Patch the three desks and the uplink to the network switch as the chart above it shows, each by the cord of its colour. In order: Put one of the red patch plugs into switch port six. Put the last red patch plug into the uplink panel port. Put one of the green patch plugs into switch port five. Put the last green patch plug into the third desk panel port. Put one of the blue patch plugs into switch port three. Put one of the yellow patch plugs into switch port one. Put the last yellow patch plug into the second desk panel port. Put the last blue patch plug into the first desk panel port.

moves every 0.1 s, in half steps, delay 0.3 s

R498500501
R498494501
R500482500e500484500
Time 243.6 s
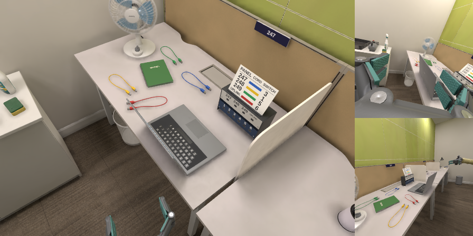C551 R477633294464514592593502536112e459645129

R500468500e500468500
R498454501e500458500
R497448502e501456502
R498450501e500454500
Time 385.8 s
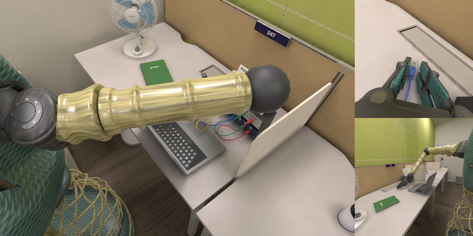C551 R545709475526564572594499467024e552588351

hold
hold
hold
R502500499
hold
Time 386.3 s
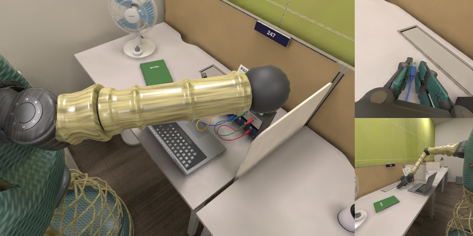C551 R544709475526564573594500467011e552588351

R500500500
hold
hold
R494474501497502495500
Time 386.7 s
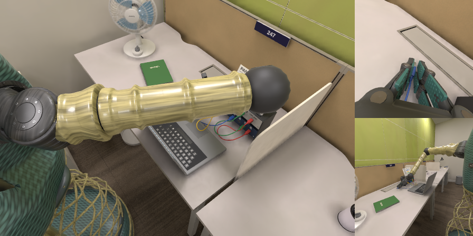C551 R544709475526564572594500467011e552588351

R486446504492504491500
R475422508486506480500e479410550
R463412508480510470500e465386581
R457414507473516462500e460396589
R454422502468516458500e456422594
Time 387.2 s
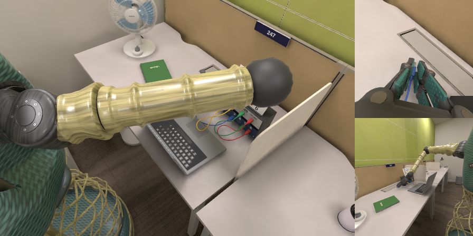C551 R542700476532565569593491465011e550578355

R455436492466518455500e446426609
R461446481465518453500
R470456469463518450500
R479462449461520446500
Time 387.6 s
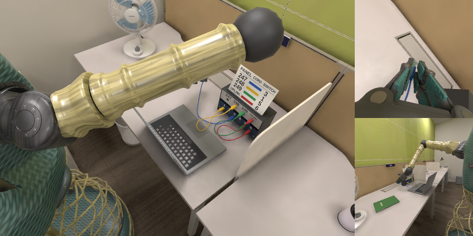C551 R535685476554565553584462461011e544563368

R487468431459522443500
R500478414459524443500
R512492402460522445500
R526508391461520446500
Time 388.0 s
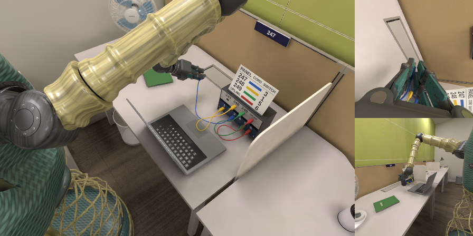C551 R529676467581551529558426467011e528549394

R535524391466518450500e449556591
R537538401471516459500e428560606
R535544419478512471500e413562608
R527546440486508480500e416560597
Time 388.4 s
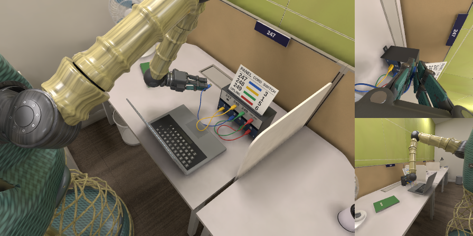C551 R533676446598520505521403486011e515551415

R520538460494506490500e434550569
R509520480498504497500e465526535
R501506495
hold
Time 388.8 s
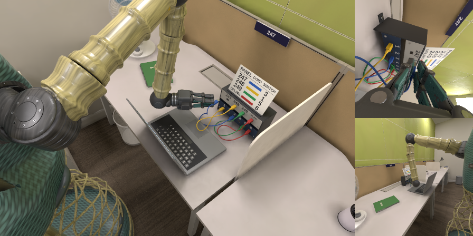C551 R541686429600500497500400500011e496567439

hold
R500500500
hold
hold
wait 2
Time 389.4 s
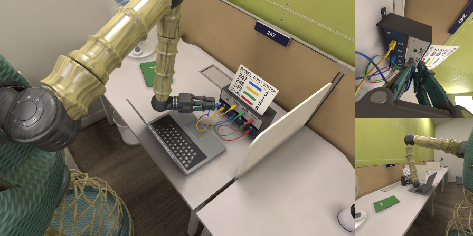C551 R541687429600500496500400500011e495567440

hold
R510500508
R521502516498500501500
R531504521
R533504524498500501500
R528502520
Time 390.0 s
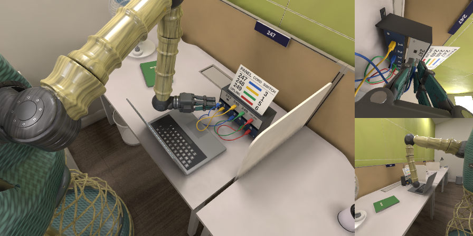C551 R543687430600500496500400500011e495568440

R522500517
R516500511
R512500509
R509500507
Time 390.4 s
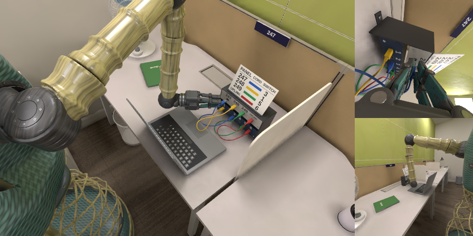C551 R550688435600500496500400501011e496567439

R506498506
hold
hold
hold
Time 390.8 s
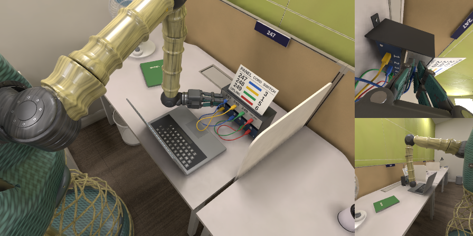C551 R552688436600500496500400501011e497568439

R504498502500498500500
R507500503500494500500
R505500501500488500500
R503500501500480500500
R500500500500476500500
